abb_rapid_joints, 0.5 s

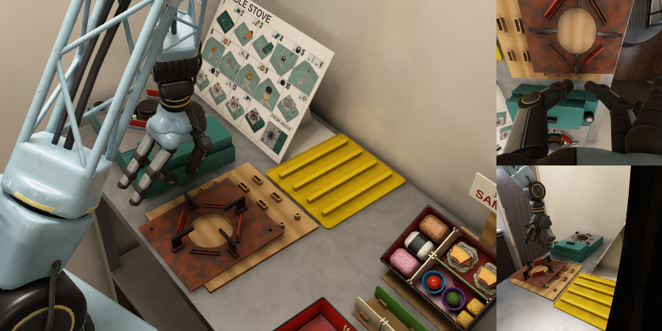R joints 13 34 36 125 -36 33 -111, 549 158 127, -2 1 -100, -95 32 2, 20, tips 0 -23 176, 30 125 157, 0 20 178, -30 119 162. Torso joints 588. Camera -116 -457 969, 61 41 -68, 56 -83 1
MoveAbsJ [13.0,33.6,36.4,125.3,-36.1,32.7,-110.9], vmax, fine, tool0;
g_MoveTo 19.7;
Set_thumb [0.0,-23.1,176.1];
Set_index [30.3,124.6,156.7];
Set_middle [0.0,20.0,177.7];
Set_ring [-30.3,119.3,161.8];
Set_torso [588.2];

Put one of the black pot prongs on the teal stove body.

MoveAbsJ [10.6,36.4,32.6,126.0,-39.9,29.2,-108.3], vmax, fine, tool0;
g_MoveTo 20.0;
Set_thumb [0.0,-23.0,176.1];
Set_index [30.3,124.9,156.4];
Set_middle [0.0,20.3,177.8];
Set_ring [-30.3,124.3,156.6];
